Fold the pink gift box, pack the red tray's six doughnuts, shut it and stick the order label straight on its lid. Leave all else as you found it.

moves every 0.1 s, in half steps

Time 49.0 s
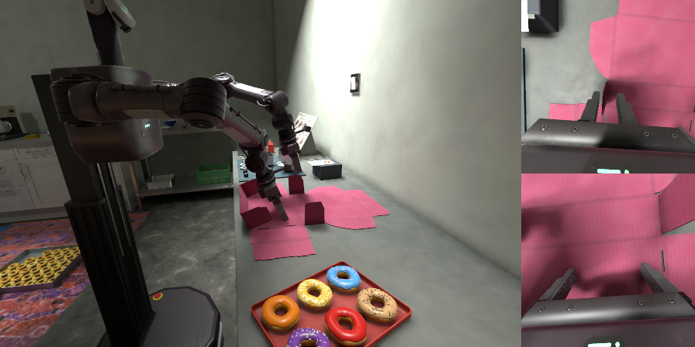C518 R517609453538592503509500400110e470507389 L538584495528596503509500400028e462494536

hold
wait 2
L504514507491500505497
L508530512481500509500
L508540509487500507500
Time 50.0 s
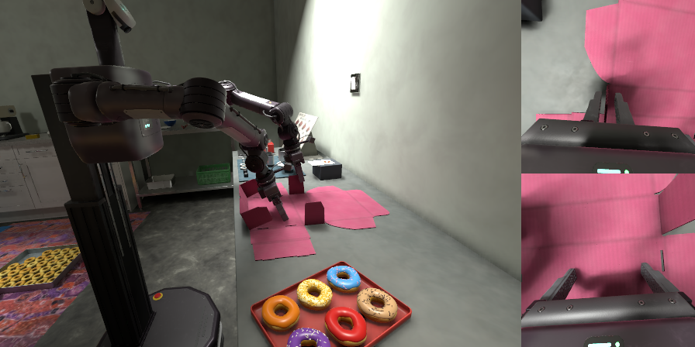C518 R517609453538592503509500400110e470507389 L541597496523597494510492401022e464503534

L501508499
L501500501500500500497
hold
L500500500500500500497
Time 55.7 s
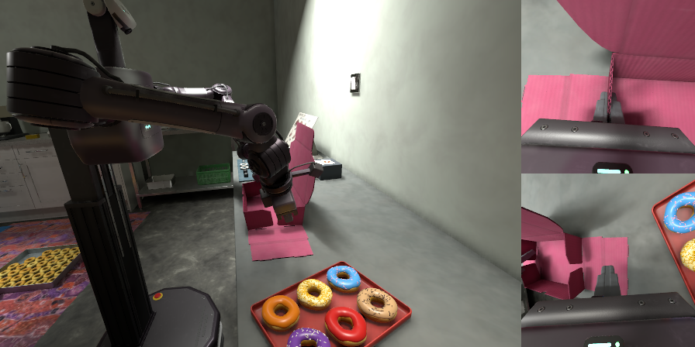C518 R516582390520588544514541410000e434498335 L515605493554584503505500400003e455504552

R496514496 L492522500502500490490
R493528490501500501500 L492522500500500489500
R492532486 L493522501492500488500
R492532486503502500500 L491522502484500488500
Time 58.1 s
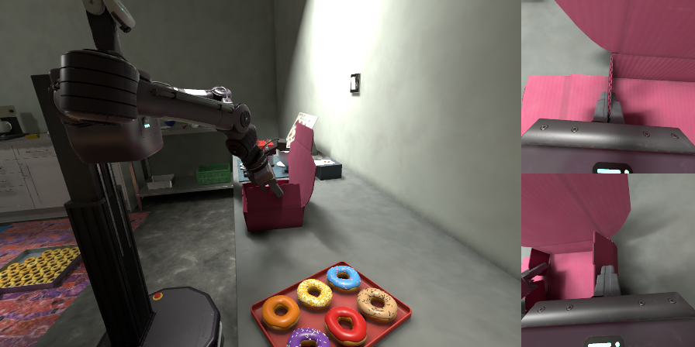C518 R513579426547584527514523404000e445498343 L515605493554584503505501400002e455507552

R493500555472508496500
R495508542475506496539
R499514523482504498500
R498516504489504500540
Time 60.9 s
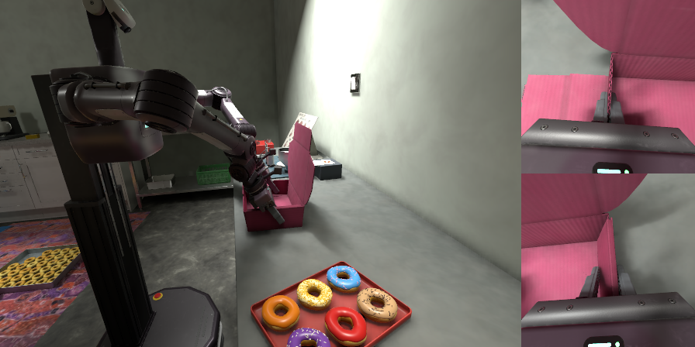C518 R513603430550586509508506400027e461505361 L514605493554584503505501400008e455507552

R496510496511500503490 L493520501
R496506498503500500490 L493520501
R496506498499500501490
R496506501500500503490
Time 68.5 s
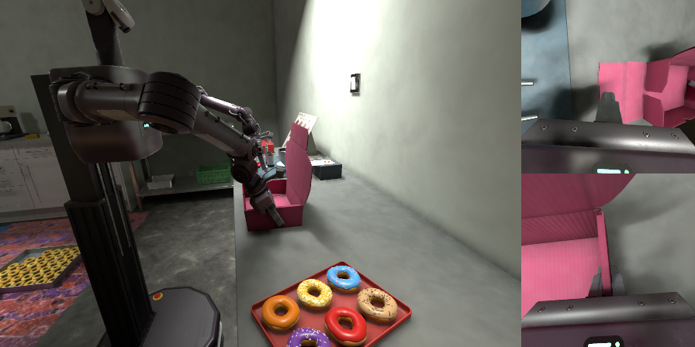C518 R513606429547588504508500400010e462506363 L502593535527587458501456410000e417503583

R499520496
R499506496
R499502496
hold
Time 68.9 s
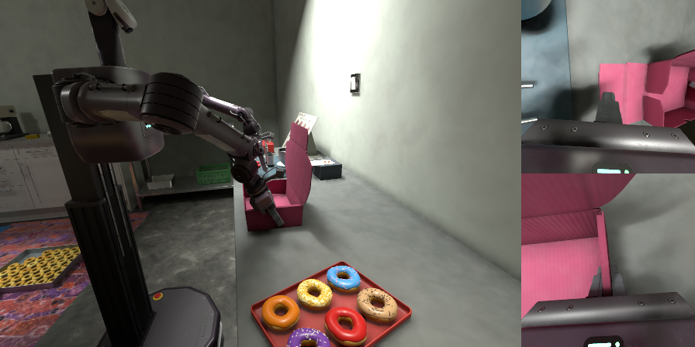C518 R513606428547588504508500400010e462506363 L503593535526587458501456410000e417504583

hold
R500504497
R500504497500500494490
L496500498
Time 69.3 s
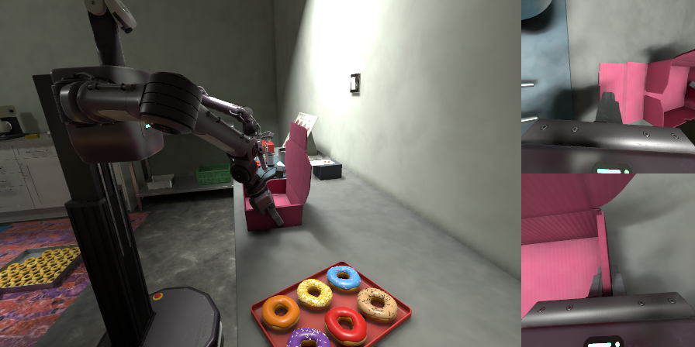C518 R513606428548588504508500400010e462506363 L502593535527587458501456410000e416503583

L492500500500498500500
R500504497509500495500 L489498500
R500504494519500497500e482500468 L490498498500498500500
R500506494523500495500 L492498500
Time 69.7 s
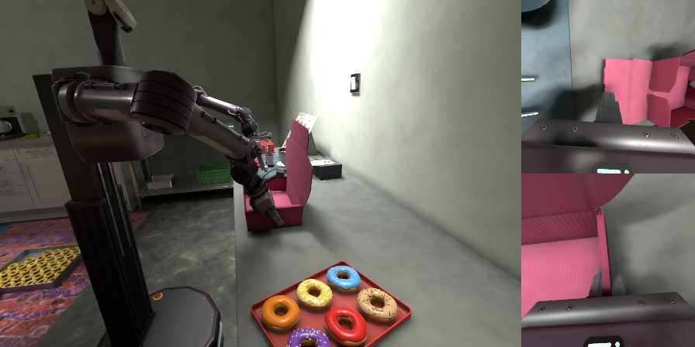C518 R513606428547588511508508401009e460505360 L501593535527587458503456410000e415503584

R500506494523500495500 L492500497500498500500
R500506494521500497500 L496504484497498500500
R500506497521500497500 L500508470494500500500
R500506497514500495500 L502510463494502500500
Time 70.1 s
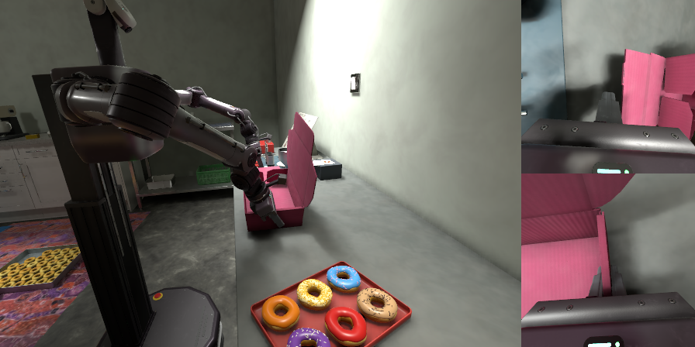C518 R513606427545586524507523403009e454506352 L500594531527585456503453412000e415504584

L503508465494502500500
R500506500493500493500 L502500476497500497500
R499506501485500492500 L502492487499498496500
R498506504483500491500 L503486489500498494500
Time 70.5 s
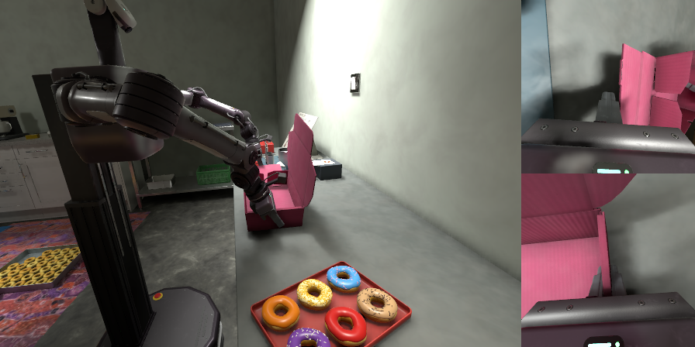C518 R513606427546587518507516402009e456506354 L501594527529584454503451413000e416505583

R498506504483500491500 L505482482500498492500
R498506504483500491500 L508474468500498489500e500492500
R498506504483498491500 L512468454499496484500e503492500
R498506504482498492500 L514464444504496483500
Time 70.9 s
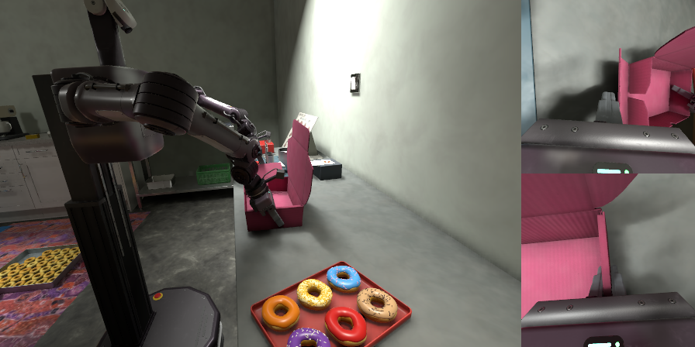C518 R513606428547588506507503400009e460505360 L503588519538581455500452413000e415503584

R498506504483498491500 L511464441509494483500
L508464438515494486500
L506470435517494489500
L506478432520494492500
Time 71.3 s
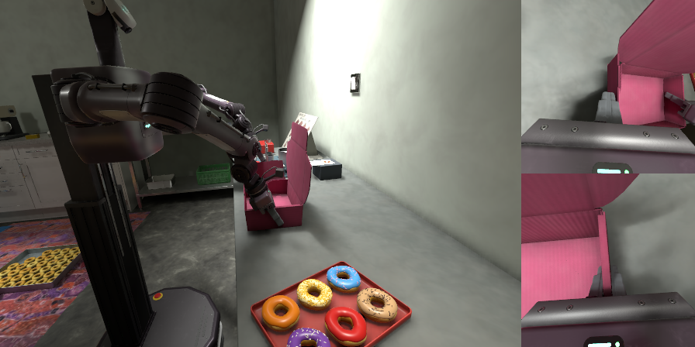C518 R513606428547588502508499400009e462506364 L505581506548581467500462407000e421502581

L506484435526494495506
L506488435528492498500
L504492436528492498515e604476424
L505500446528492501500e599474412
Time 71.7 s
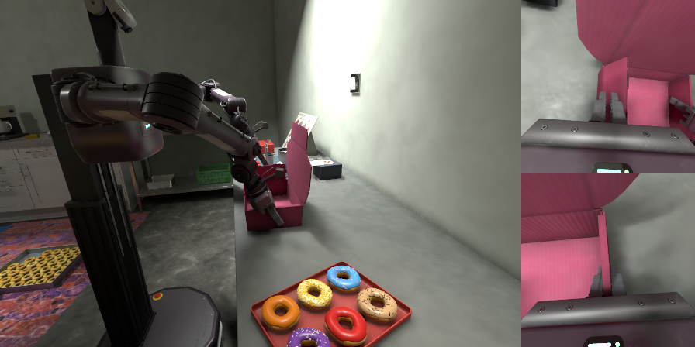C518 R513606428547588502508499400009e462506364 L507579492551585487505482402014e440498569

R501506499496500493500 L503508459525492501531
R500506500 L501512477520494501500
L499516496514496501529
L497518508510498502500
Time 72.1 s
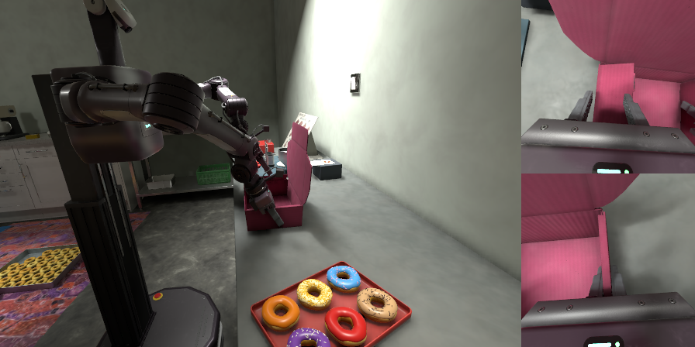C518 R513606428547588502507499400009e462505364 L507582488551586501509496400058e452496556

L497520508507498502518
L497524508507498502500
L497526506
L498534504504500502500
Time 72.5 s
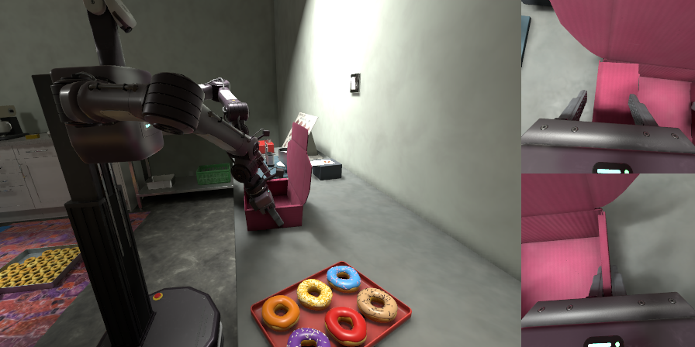C518 R513606428547588502507499400009e462505364 L507587489550586504510499400070e454498553

L497540500504500502497
L499540496506500500500
L497540497507500502488
L497540500510500502500
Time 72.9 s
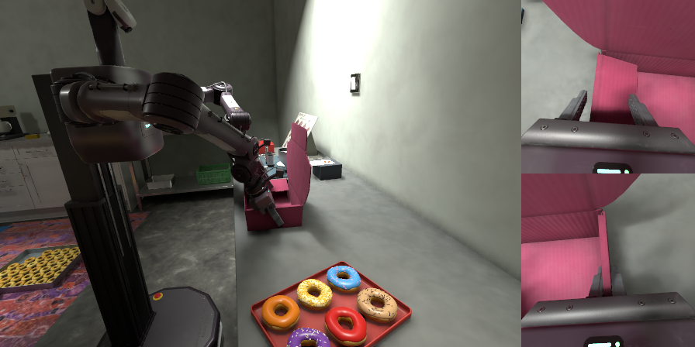C518 R513606428547588502507499400009e462505364 L507596488550586508510503401070e457502549

L498542504513500502475
L497542508513500502500
L497540514513500502466e513514469
L496536517510500502500
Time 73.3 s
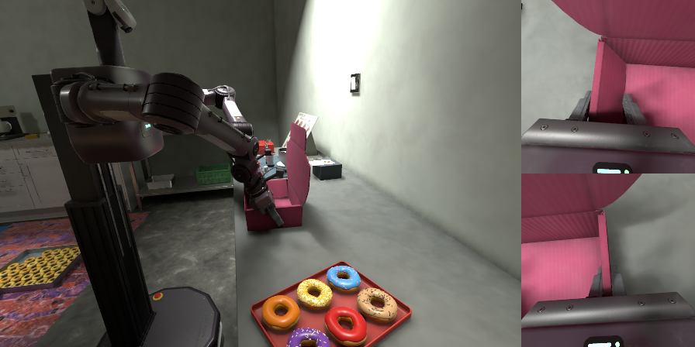C518 R513606428547588502507499400009e462506364 L507605490549586516510513401044e460506543

L498526515506500500482
L495510510
L495502513503498500490
L495500513504498502490
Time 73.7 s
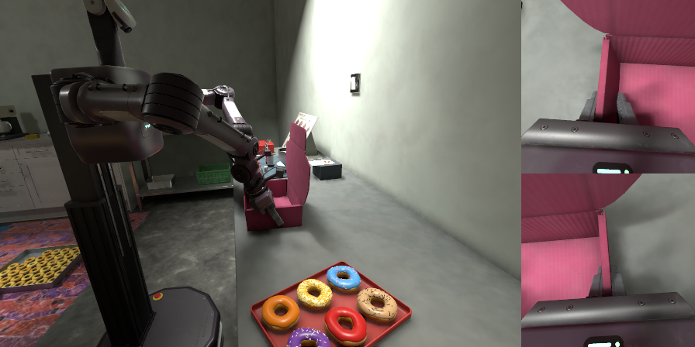C518 R513606428547588503508499400009e462506364 L507605492549586514509511401029e459506545

L498502510504498502490
L500502506494498500490
L499502501483498499490
L499500499479498498490
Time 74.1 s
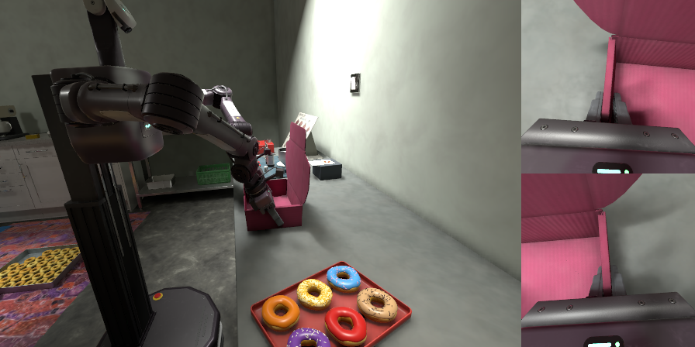C518 R513606428547588503508499400009e462506364 L506605493549587505510500400014e456506551

L500500497478498496492
L500498494486500497494
L500498494494500497494
L502498493494500497494
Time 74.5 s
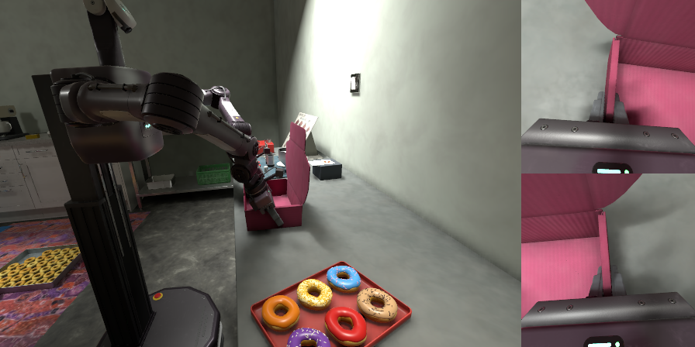C518 R513606428547588502508499400009e462506364 L506605493550587500510495401011e452506556

L500498492493500498495
hold
hold
R501504499495500491507 L502500496501500499507
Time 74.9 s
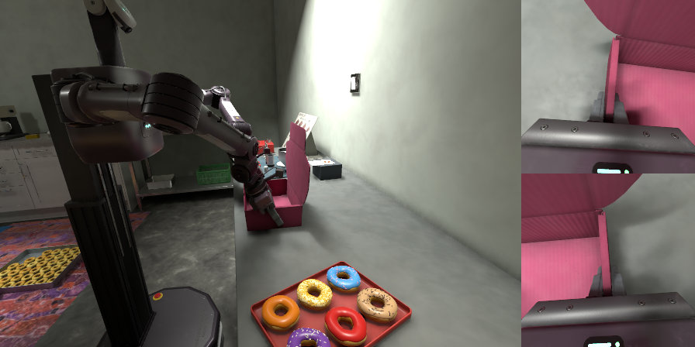C518 R513606428547588502508499400009e462506364 L506605493550587501510495401011e453506556

L500502500510500499500
L500504500
L500506500504498499500
L500512500
